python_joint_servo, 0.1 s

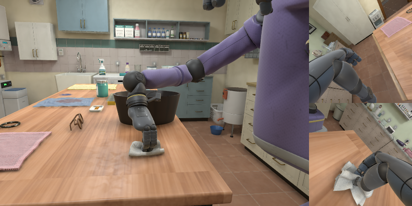R joints 37 48 -40 83 90 -74 -71, 459 -301 22, 0 -1 -100, 9 100 -1, 0, tips 17 29 106, 26 43 107, 7 43 107. L joints 114 6 -85 104 75 -97 97, 411 -50 355, 0 0 -100, -100 0 0, 83, tips 17 11 104, 26 -92 107, 7 -92 107. Torso joints 427. Camera 647 181 274, -39 -89 -23, -92 40 2
right.servo_j([0.648, 0.831, -0.696, 1.448, 1.573, -1.287, -1.237])
right.gripper.move(0.000)
right.move_thumb(0.017, 0.029, 0.106)
right.move_index(0.026, 0.043, 0.107)
right.move_middle(0.007, 0.043, 0.107)
left.servo_j([1.986, 0.098, -1.480, 1.819, 1.312, -1.699, 1.692])
left.gripper.move(0.083)
left.move_thumb(0.017, 0.011, 0.104)
left.move_index(0.026, -0.092, 0.107)
left.move_middle(0.007, -0.092, 0.107)
torso.move(0.427)

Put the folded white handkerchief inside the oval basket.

right.servo_j([0.665, 0.872, -0.675, 1.509, 1.597, -1.324, -1.191])
right.gripper.move(0.001)
right.move_thumb(0.021, 0.060, 0.091)
right.move_index(0.026, 0.024, 0.095)
right.move_middle(0.007, 0.032, 0.101)
left.servo_j([1.987, 0.098, -1.480, 1.820, 1.313, -1.699, 1.693])
